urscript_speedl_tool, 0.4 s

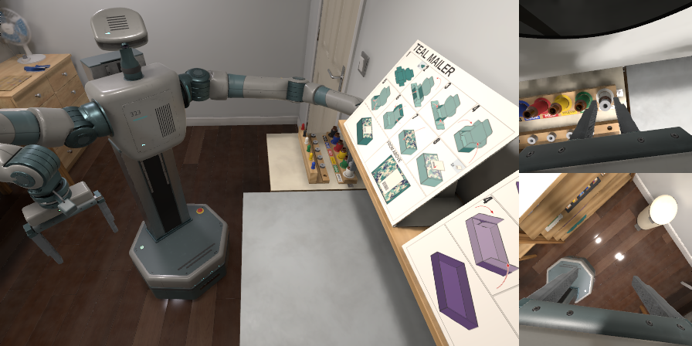R -456 620 429, 0 100 0, -73 0 -68, 128. L 395 771 925, 0 100 0, 3 0 -100, 39. Base. Camera 856, 0 66 75, 100 0 0

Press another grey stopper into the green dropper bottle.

speedl(in_tool([0.000, 0.000, 0.000, 0.00, 0.00, 0.00]), a=5) # right
rq_move(0) # right
speedl(in_tool([-0.035, -0.022, -0.071, 0.00, 0.00, 0.00]), a=5) # left
rq_move(178) # left
set_base([0.000, 0.000, 0.000])
